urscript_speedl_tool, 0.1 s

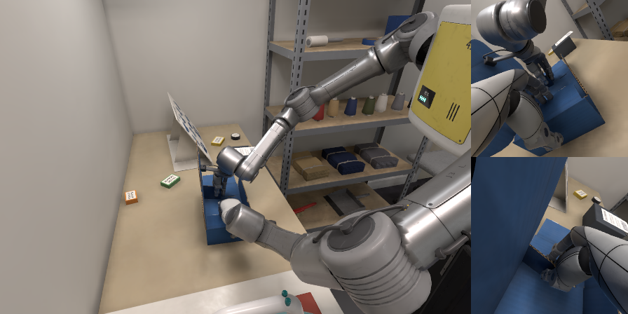R -80 666 830, -15 98 -12, -11 10 99, 0, tips 18 44 133, 24 57 135, 4 56 135, -11 47 129. L -16 633 629, -13 96 26, 22 29 -93, 65, tips 12 -11 134, 25 -91 135, 7 -93 135, -11 -90 131. Base. Camera 700, 0 51 86, 100 0 0

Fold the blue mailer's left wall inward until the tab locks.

speedl(in_tool([0.000, 0.000, 0.000, 0.00, 0.00, 0.00]), a=5) # right
rq_move(255) # right
set_thumb([0.000, 0.000, 0.000]) # right
set_index([0.000, 0.000, 0.000]) # right
set_middle([0.004, -0.010, 0.001]) # right
set_ring([0.000, 0.000, 0.000]) # right
speedl(in_tool([-0.006, -0.004, 0.009, -0.13, -0.10, 0.05]), a=5) # left
rq_move(107) # left
set_thumb([0.004, -0.025, 0.000]) # left
set_index([0.000, 0.000, 0.000]) # left
set_middle([0.000, 0.000, 0.000]) # left
set_ring([0.000, 0.029, 0.000]) # left
set_base([0.000, 0.000, 0.00])
